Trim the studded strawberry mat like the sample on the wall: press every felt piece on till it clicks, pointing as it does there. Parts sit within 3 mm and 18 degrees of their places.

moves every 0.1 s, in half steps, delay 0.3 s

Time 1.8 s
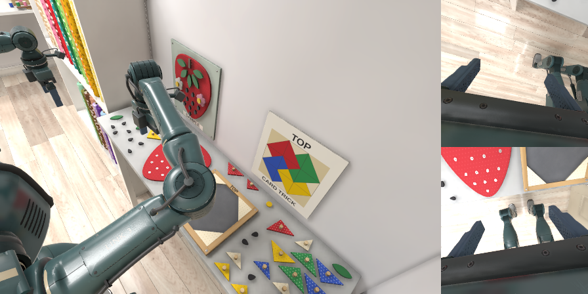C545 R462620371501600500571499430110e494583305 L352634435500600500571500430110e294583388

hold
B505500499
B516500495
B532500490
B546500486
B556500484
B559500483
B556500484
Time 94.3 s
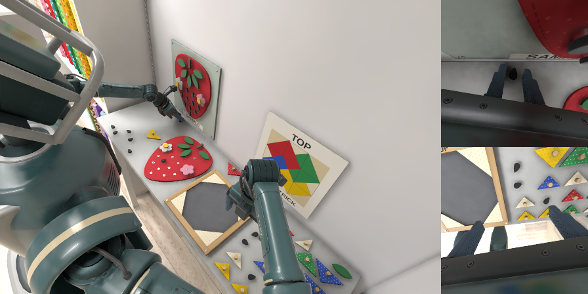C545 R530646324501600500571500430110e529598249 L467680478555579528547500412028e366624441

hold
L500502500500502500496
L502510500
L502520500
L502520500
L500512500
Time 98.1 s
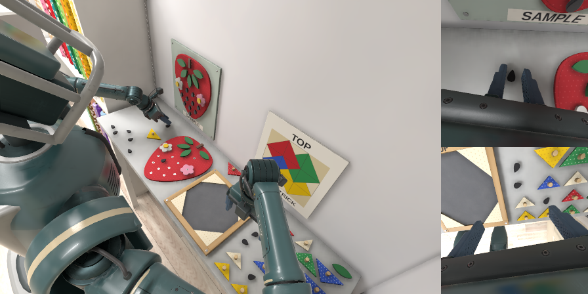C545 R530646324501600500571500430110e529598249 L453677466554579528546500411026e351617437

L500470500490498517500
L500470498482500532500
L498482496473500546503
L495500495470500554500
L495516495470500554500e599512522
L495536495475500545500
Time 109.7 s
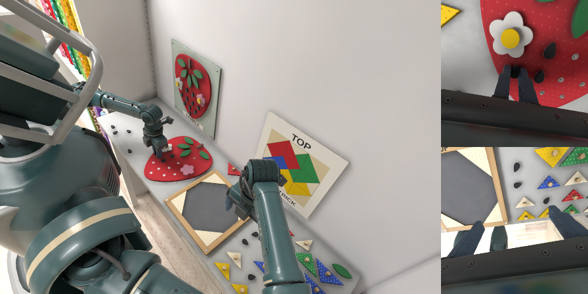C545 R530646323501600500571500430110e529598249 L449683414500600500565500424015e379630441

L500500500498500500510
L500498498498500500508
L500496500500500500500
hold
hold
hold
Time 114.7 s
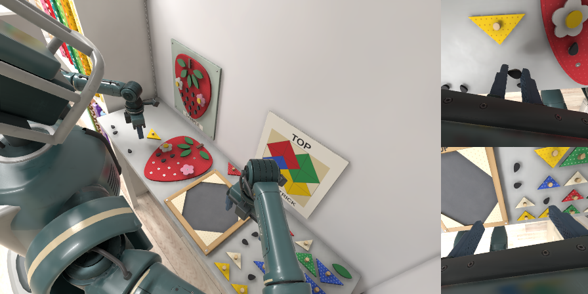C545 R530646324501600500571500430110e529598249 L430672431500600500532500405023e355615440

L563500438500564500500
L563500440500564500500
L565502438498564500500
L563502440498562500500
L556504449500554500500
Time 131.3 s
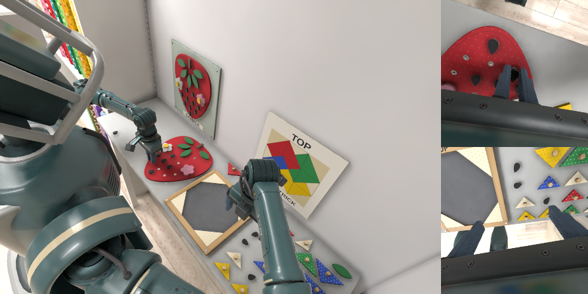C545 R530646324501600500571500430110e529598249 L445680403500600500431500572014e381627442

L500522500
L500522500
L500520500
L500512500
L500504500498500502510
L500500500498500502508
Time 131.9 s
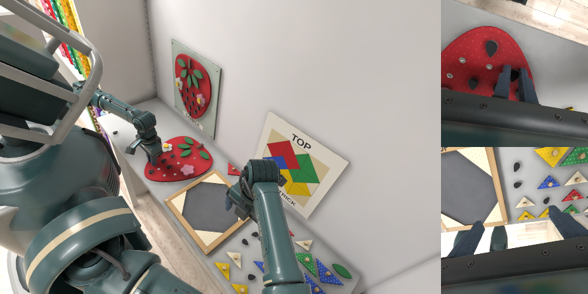C545 R530646323501600500571500430110e529598249 L445683404501600500431500572015e380628442

L500496500500500500500
hold
hold
hold
hold
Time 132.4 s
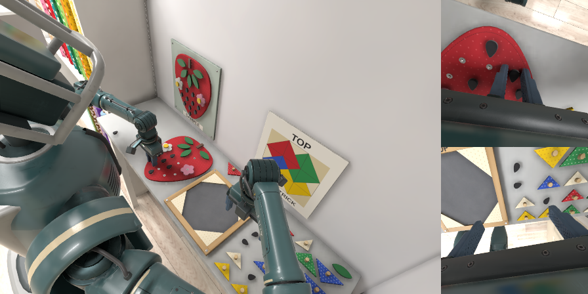C545 R530646324501600500571500430110e529598249 L445683403500600500431500572023e380628442

hold
L500488500
L496474502
L480458517500498500500
L458454535500496500500
L430464557500496500500
L410482573500494500505
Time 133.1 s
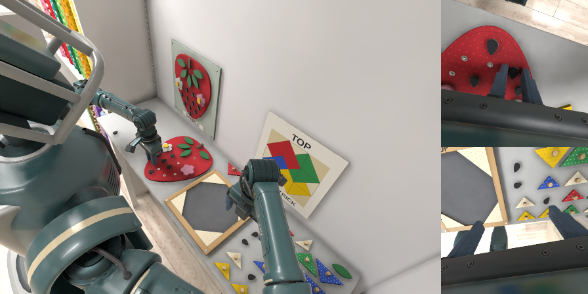C545 R530646324501600500571500430110e529598249 L445680404500600500431500572023e380627442

L401494580498492500500
L401498582498492500500
L401500582500492502500
L401502584500492502500
L401506582500494500500
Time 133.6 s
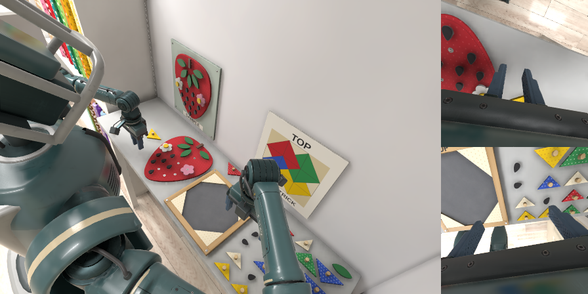C545 R530646324500600500571500430110e529598249 L427672419501600500427501568028e354614440

L405514578500494500500
L421528564500494500500
L443540547
L467538528500498502500
L485530512502498502500
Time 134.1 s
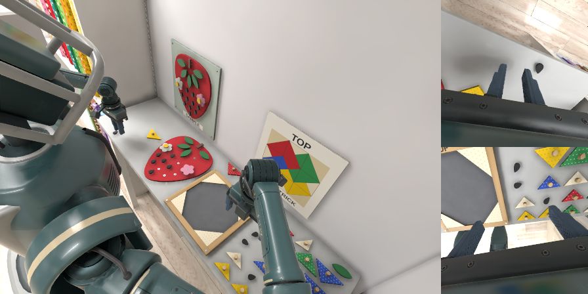C545 R530646324501600500571500430110e529598249 L401674440500600499423501564028e331596426

L498516502
L500506500
hold
hold
L500510498500494500496
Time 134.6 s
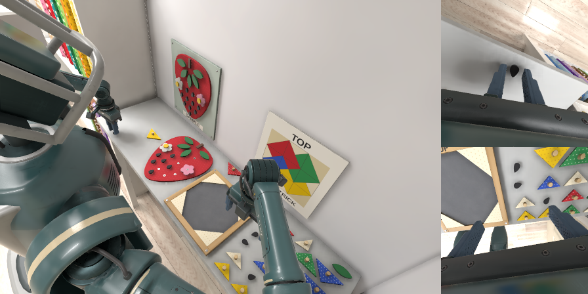C545 R530646324501600500571500430110e529598249 L393682447500600500421500562028e330594424

L500520498500490500500
L500520498
L500512500500498500489
hold
hold
hold
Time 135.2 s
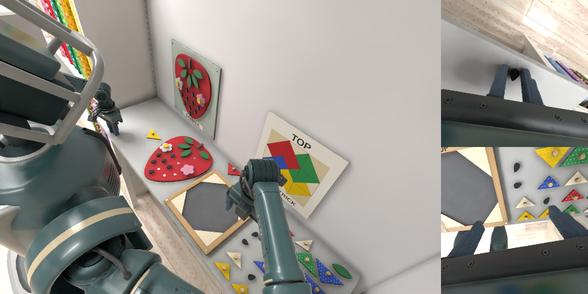C545 R530646324501600500571500430110e529598249 L393685447500600500419500558024e330595425

L500500500500500500497
L500490500
L502476498
L513454488e491498491
L529442474500504500500
L555450453500506500500
L577466434500508500500
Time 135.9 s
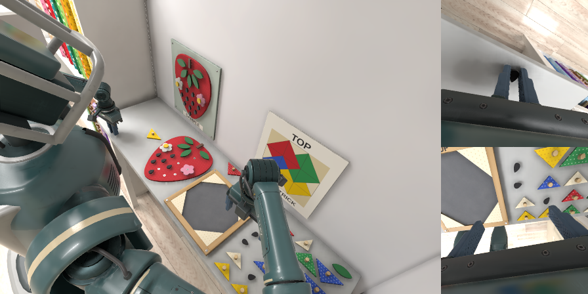C545 R530646324501600500571500430110e529598249 L393683446500600500419500558015e330594424

L590484425500510500500
L593496420500512500500
L593500420500512500500
L593500422500510500500
L593500420498510498500e616566543
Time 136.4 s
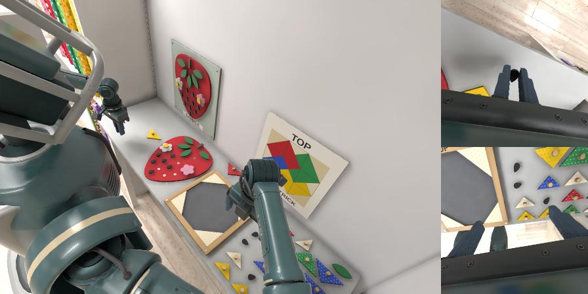C545 R530646324501600500571500430110e529598249 L408672433500600500422500563015e335600429

L593502418498510498500e629560533
L593502420500510500500e636554524
L591502423500510500500
L578502432500510500500
L562502444500508498500
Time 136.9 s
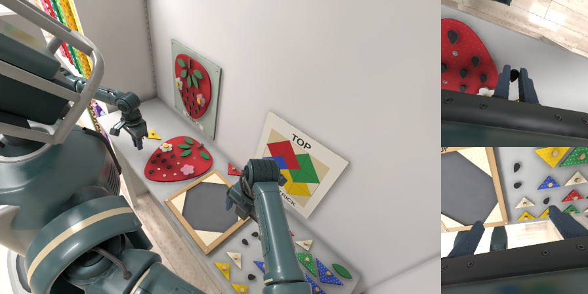C545 R530646324501600500571499430110e529598249 L432672413500600500429500570015e363618442

L542504461500506498500
L527506477
L513504490
hold
hold
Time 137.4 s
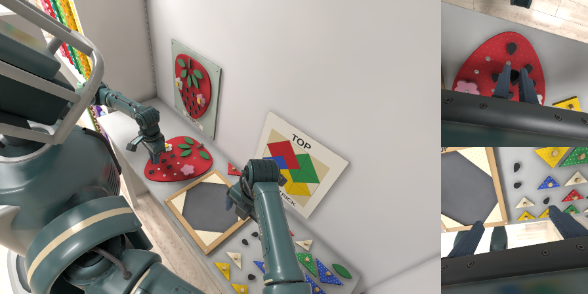C545 R530646324501600500571500430110e529598249 L450673397500600500434500575015e391627442

L500514502500496500500
L500526502500490500493
L498532502500490500493
L498528502500492500493
L500524500
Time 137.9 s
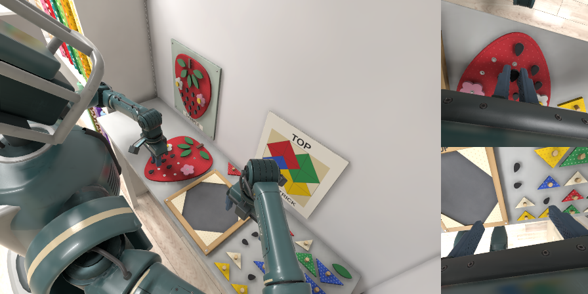C545 R530646324501600500571500430110e529598249 L452674396500600500434500575015e393628441

L500518500
L500518500
L500518500
L500518500
L500520500
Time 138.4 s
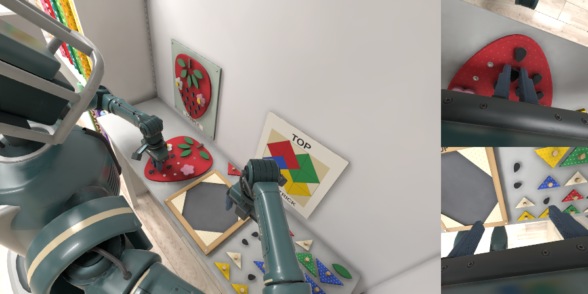C545 R530646324501600500571500430110e529598249 L452681396500600500429500571015e392631440

L500520500
hold
L500510500
L500502500498500502510
L500498500498500500508
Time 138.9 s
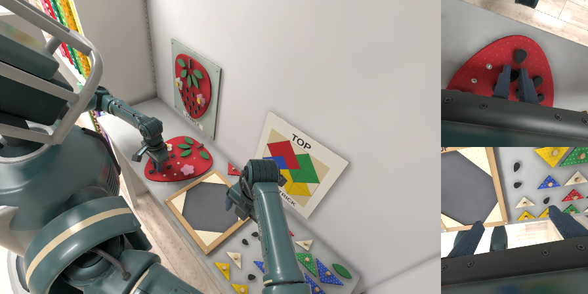C545 R530646323501600500571500430110e529598249 L452683396501600500430500571015e391632440

L500496500500500500500
hold
hold
hold
hold
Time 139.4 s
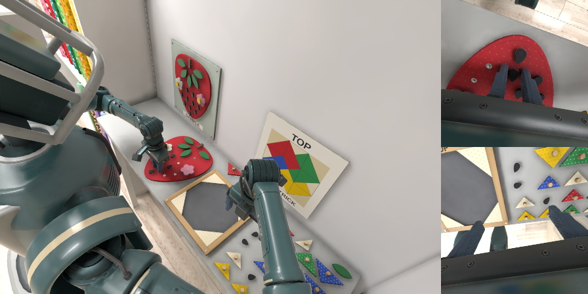C545 R530646324501600500571500430110e529598249 L452683396500600500429500571023e391632440

hold
R514504516504502498460 L500486500
R530512535505506493460 L498472502500496500500
R547532555509510491460 L488458520500484500500
R558550566511514489460 L475452541500468500500
R563564569512514486460 L461450565500452500500
R560570567512514484460 L451452578500440500540
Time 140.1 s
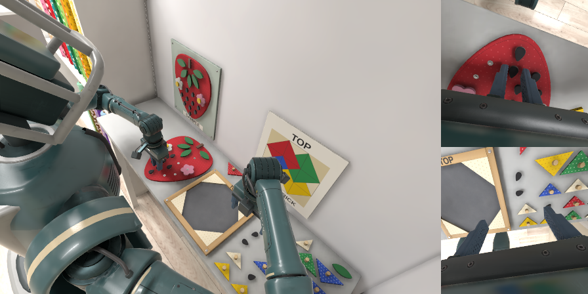C545 R534648328504600502569499428091e530598251 L452679396500600500428500569023e392631440

R560572567512512484467 L446450585500434500540
R563570569512514484500 L446448587500432500540
R567562573512514484500e511520559 L448446587500432500540
R569554574512514482500 L446444587500432500540
R558544564510512485500 L446444585500432500540
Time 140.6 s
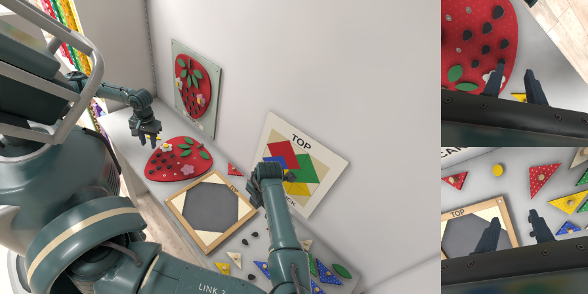C545 R550665346516598511560499420046e535604264 L440665415500600500404500527040e374621443

R542542547509510489500 L446446587500432500540
R527536527507506493500 L446452587500432500539
R514528512503502496500 L447460583500434500500
R504514503 L456472572500444500500
L465484559500456502500
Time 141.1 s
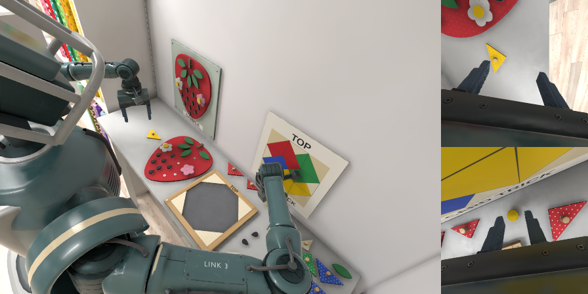C545 R564678361529594517551500414035e536610279 L427651438500600500406500466085e354610440

L475494541500470502500
L485498524500480500500
L493500511502490500500
hold
hold
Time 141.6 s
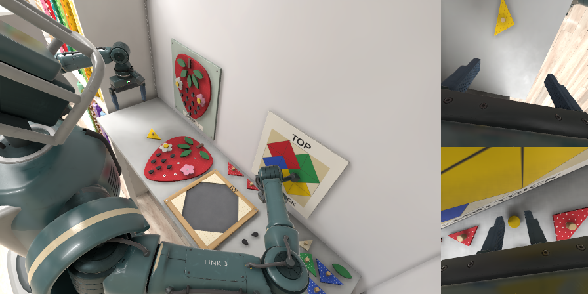C545 R565681362530594517551500414035e536612281 L417646453500600499428500430110e346605436

R498510502500500500496 L500500500
R498518502
R498518502
R500510502
hold
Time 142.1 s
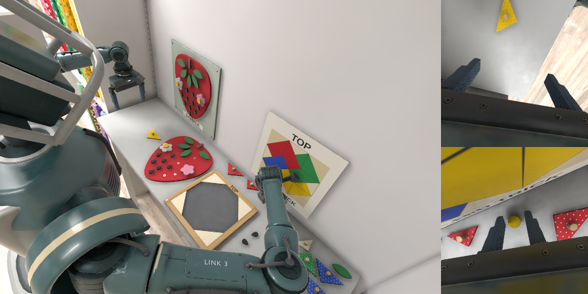C545 R565682362530594517551500414031e536612281 L417646454500600500430500429110e345605436

R500502500
R500500500500500500488
hold
R500500500
hold
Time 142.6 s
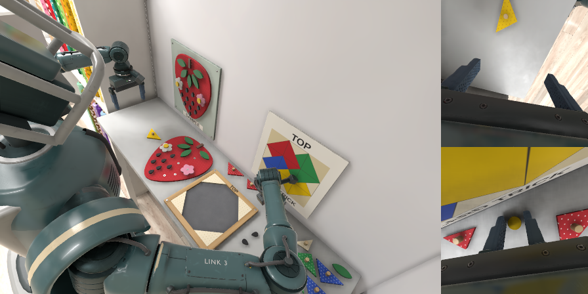C545 R565684363530594517551500414030e536614281 L417646454500600500430500429110e345605436

R500498500
R500488500
R498476500
R485456506
R465444514
R435450528
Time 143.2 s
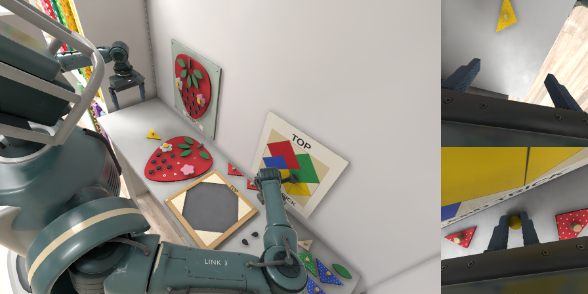C545 R565682363530594517551500414022e536613281 L417646454500600500430500429110e345605436

R410468539
R397484545
R395494545
R394498543
R392500543
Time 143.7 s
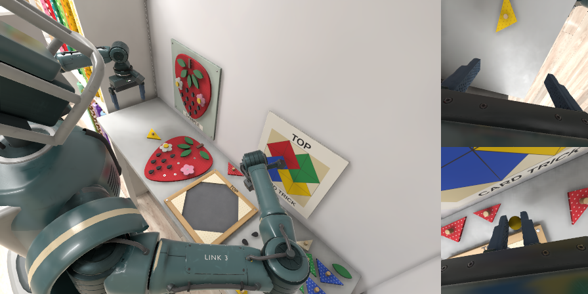C545 R549671369530594518551500414022e537609284 L417646454500600500430500429110e345605436

R393500545
R395500545
R395500545
R395498545
R393498545
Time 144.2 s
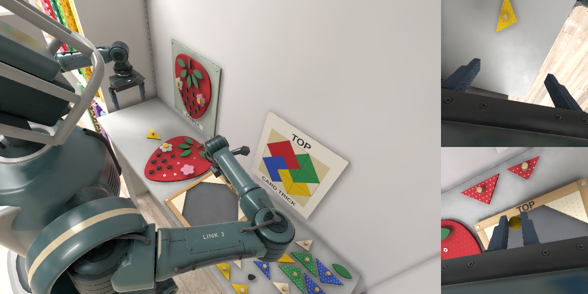C545 R521671381530594518551500414022e534611300 L417646454500600500430500429110e345605436

R394500543
R410502537498500502500
R429500531
R450500522
R467500512
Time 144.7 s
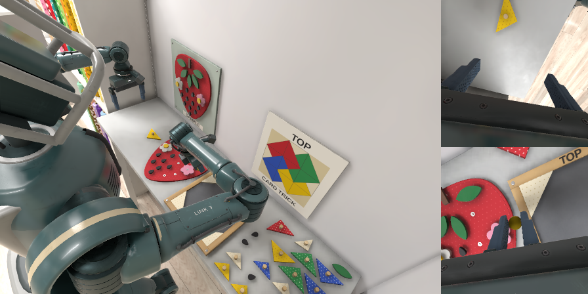C545 R494671392530594518551500414022e525613322 L417646454500600500430500429110e345605436

R485500506
hold
hold
hold
R502512504
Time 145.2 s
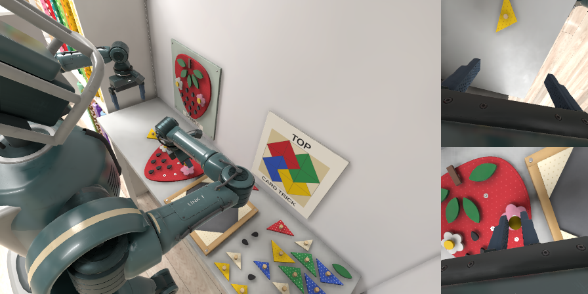C545 R484671397530594517551500414022e518614332 L417646454500600500430500429110e345605436

R503524506
R503530506
R502526504502500500490
R500520502502500500490
R500514500500500500490
R500510500
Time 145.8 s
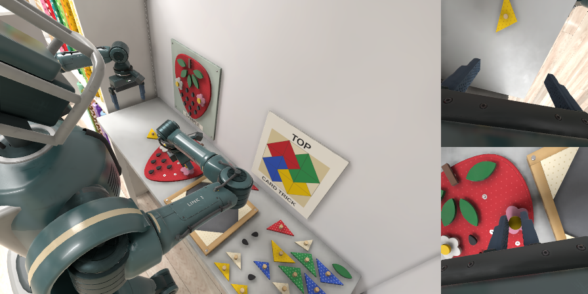C545 R485675398530594517551500414022e518616332 L417646454500600500430500429110e345605436

R500508500
R500510500
R500514500
R500518500
R500524500
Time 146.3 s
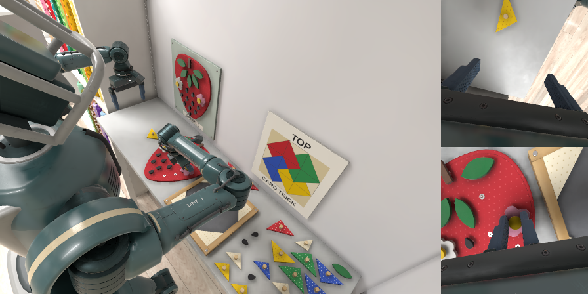C545 R485678398530594517551500414022e517618332 L417646454500600500430500429110e345605436

R502524500
R502522500
R502514500
R502506500
R502504500
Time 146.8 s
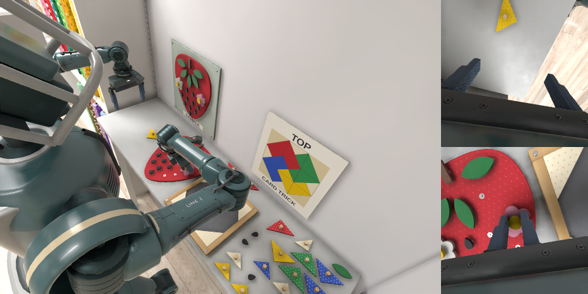C545 R485679398530594518551500414022e517618332 L416646454500600500430500429110e345604436

hold
hold
hold
R500500500500500500500
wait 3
R500500500500500500510
R500500500500500500508
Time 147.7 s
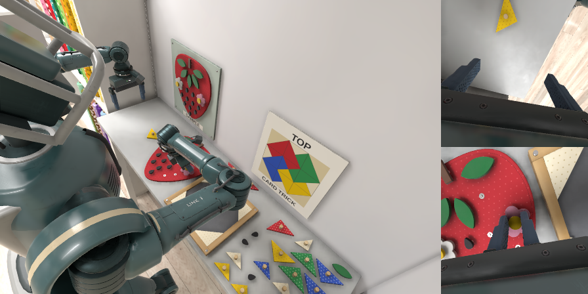C545 R485679398530594518551500414022e517618332 L417646454500600500430500429110e345605436

hold
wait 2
R500492500
R502480498
R518470482498504502500
R540468461497506504500
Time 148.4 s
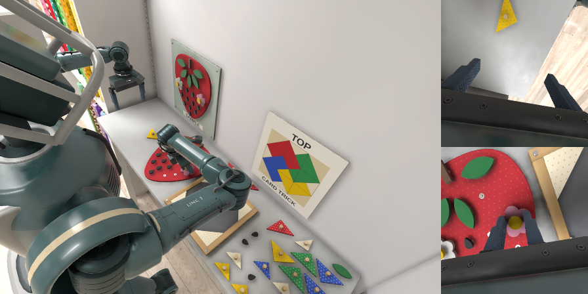C545 R485679398530594518551500414030e517618332 L417646454500600500430500429110e345605436

R561476436495510509500
R575488420495514511500
R582496414493516513500
R584500413493516513500
R584500413493516513500
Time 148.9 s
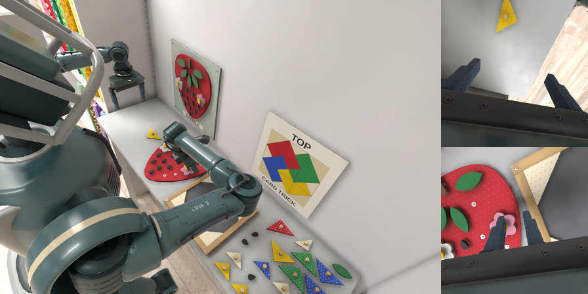C545 R492672390528595515547500412030e524614324 L417646454500600500430500429110e345605436

R586502411493514513500
R584500411495514511500
R584500411495516511500
R584500413495516513500
R586502413495516513500
